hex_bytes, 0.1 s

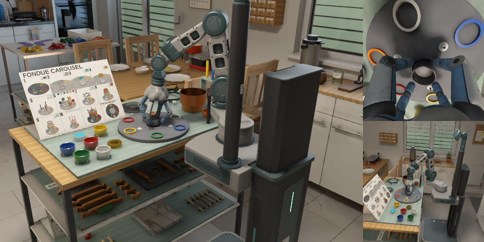R -120 611 1496, -12 99 1, -34 -3 -94, 71, tips 0 -45 157, 45 0 157, 0 45 158, -45 0 157. Base. Camera 673, 0 39 92, 100 -1 0

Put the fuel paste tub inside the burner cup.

7E081A7B28008008008DE800800800800800800800800800800800800800800800
